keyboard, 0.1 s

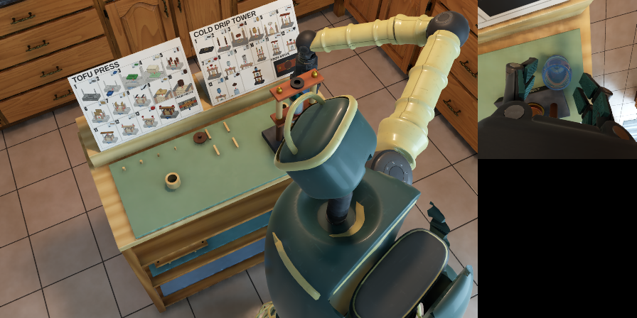R 170 1513 1326, 0 100 -1, 100 0 -9, 76. Base. Camera 1627, -5 83 55, 100 6 0

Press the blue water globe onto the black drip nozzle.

> f7
